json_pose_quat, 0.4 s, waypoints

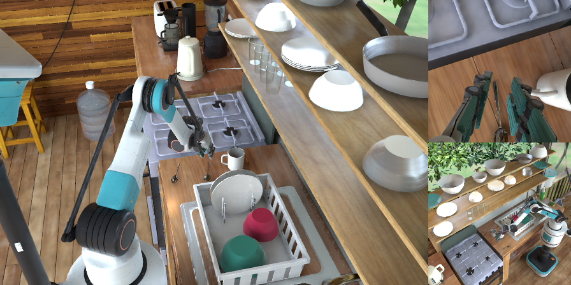R 685 -415 82, 32 -32 -89, -55 -83 9, 32. Camera -783 -115 1334, 76 -17 -62, -22 -98 0
{"arm": {"position": [0.685, -0.415, 0.082], "rotation": [0.111, 0.933, -0.273, 0.205], "gripper": 0.032}}

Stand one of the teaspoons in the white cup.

{"arm": {"position": [0.682, -0.422, 0.043], "rotation": [0.023, 0.978, -0.139, 0.155]}}
